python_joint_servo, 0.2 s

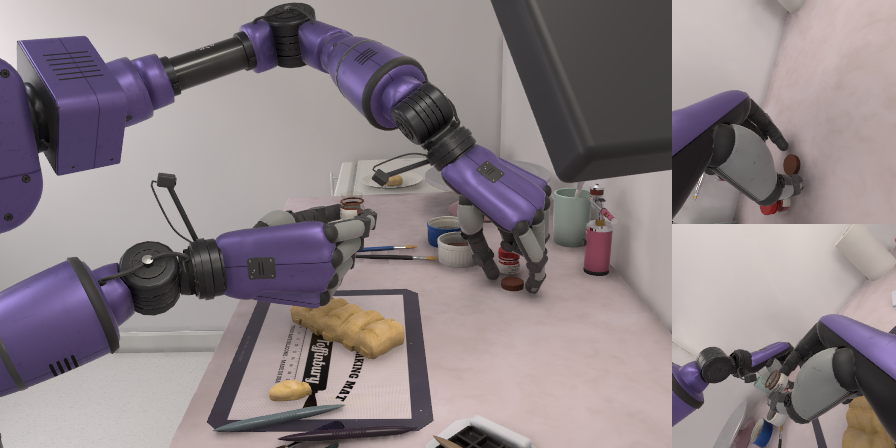R joints 63 -14 -77 75 0 -17 142, 622 580 179, -26 97 0, 97 26 0, 16, tips 26 53 217, 26 112 218, 12 78 110, -17 75 98, -39 73 89. L joints -30 108 19 96 70 -42 25, 766 839 27, -1 31 -95, -100 0 1, 35, tips 26 -39 218, 27 -123 219, 11 -77 115, -17 -73 104, -38 -71 94. Torso joints 404. Camera 1373 -77 506, -73 61 -32, 65 75 -6
right.servo_j([1.092, -0.250, -1.337, 1.308, -0.007, -0.302, 2.486])
right.gripper.move(0.016)
right.move_thumb(0.026, 0.053, 0.217)
right.move_index(0.026, 0.112, 0.218)
right.move_middle(0.012, 0.078, 0.110)
right.move_ring(-0.017, 0.075, 0.098)
right.move_little(-0.039, 0.073, 0.089)
left.servo_j([-0.527, 1.883, 0.335, 1.671, 1.223, -0.734, 0.439])
left.gripper.move(0.035)
left.move_thumb(0.026, -0.039, 0.218)
left.move_index(0.027, -0.123, 0.219)
left.move_middle(0.011, -0.077, 0.115)
left.move_ring(-0.017, -0.073, 0.104)
left.move_little(-0.038, -0.071, 0.094)
torso.move(0.404)

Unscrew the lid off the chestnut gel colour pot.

right.gripper.move(0.001)
right.move_thumb(0.029, 0.084, 0.207)
right.move_index(0.031, 0.086, 0.210)
right.move_ring(-0.017, 0.075, 0.097)
right.move_little(-0.038, 0.073, 0.089)
left.servo_j([-0.530, 1.886, 0.335, 1.669, 1.226, -0.733, 0.438])
left.gripper.move(0.038)
left.move_index(0.026, -0.131, 0.219)
left.move_middle(0.011, -0.077, 0.126)
left.move_ring(-0.016, -0.071, 0.112)
left.move_little(-0.038, -0.069, 0.100)
